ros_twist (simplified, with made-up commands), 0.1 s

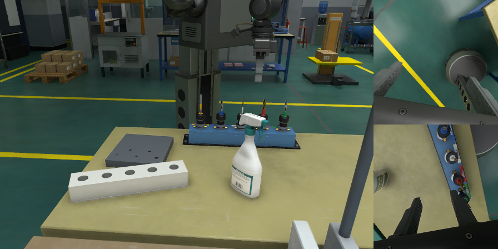R 400 -184 274, 0 0 -100, -64 77 0, 48. L 375 510 441, 0 0 -100, 0 -100 0, 110. Base. Camera 991 -936 503, -72 56 -39, 61 79 0

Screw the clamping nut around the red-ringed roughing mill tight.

right_twist: {linear: {x: 0.012, y: -0.030, z: 0.021}, angular: {x: 0.04, y: -0.01, z: 0.07}}
right_gripper: {position: 0.048}
left_twist: {linear: {x: 0.000, y: 0.000, z: 0.000}, angular: {x: 0.00, y: 0.00, z: 0.00}}
left_gripper: {position: 0.110}
cmd_vel: {linear: {x: 0.000, y: 0.000}, angular: {z: 0.00}}
